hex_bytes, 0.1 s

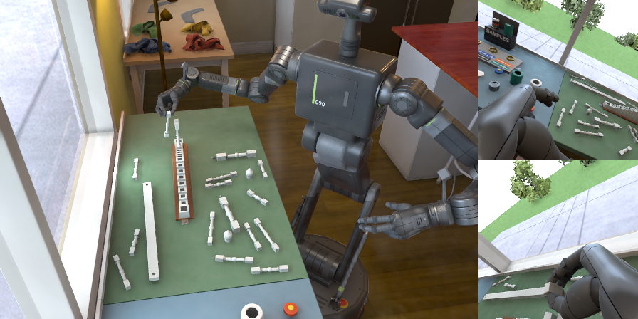R -290 877 1508, 12 38 -92, -99 2 -12, 10, tips 14 33 123, 23 56 126, 6 60 124, -10 42 56, -22 41 51. L 374 816 855, -55 50 67, 78 0 63, 96, tips 15 12 123, 23 -106 124, 6 -106 125, -10 -40 66, -22 -39 60. Base. Camera 1893, 0 59 80, 100 0 0

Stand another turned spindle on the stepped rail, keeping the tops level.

7C37A176B8118EF7EBFFF800800800800800800800800800800800800800800800800800800800800800000800800800800800800800800800800800800800800800800800800
